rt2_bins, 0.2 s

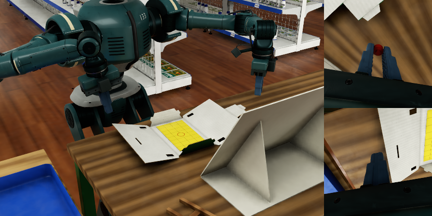R 344 -238 133, 4 17 -98, 19 97 17, 0. L 514 249 105, -1 0 -100, -51 86 1, 17. Base. Camera 1284 -762 665, -71 55 -45, 62 78 -2

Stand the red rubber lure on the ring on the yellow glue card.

0 128 128 128 129 128 127 255 128 128 128 128 128 128 230 128 128 128
